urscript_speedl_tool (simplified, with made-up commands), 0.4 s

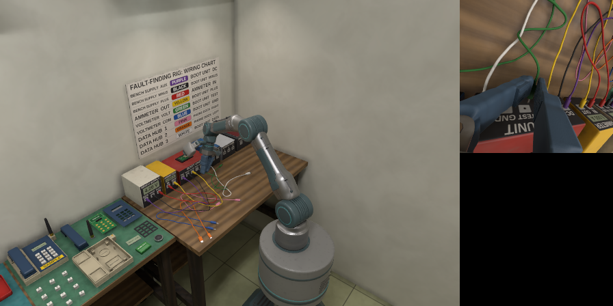R -166 1026 1534, -21 94 -27, -61 -34 -71, 8. Base. Camera 1087, -1 51 86, 100 1 0

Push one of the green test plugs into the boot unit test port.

speedl(in_tool([-0.015, -0.002, 0.012, 0.00, 0.00, 0.00]), a=5)
rq_move(236)
set_base([0.000, 0.000, 0.000])
